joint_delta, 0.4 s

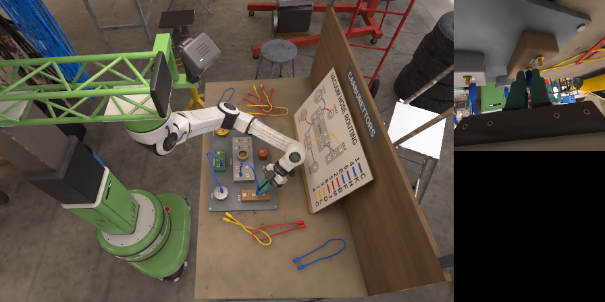R joints -56 58 99 78 -98 -101 122, 672 -15 69, -62 -36 -69, 50 -87 1, 12. Torso joints 483. Base. Camera 592 -495 1125, -5 55 -84, 100 0 -7

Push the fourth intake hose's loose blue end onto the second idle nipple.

R496497504508517512494488 T499 B500500500
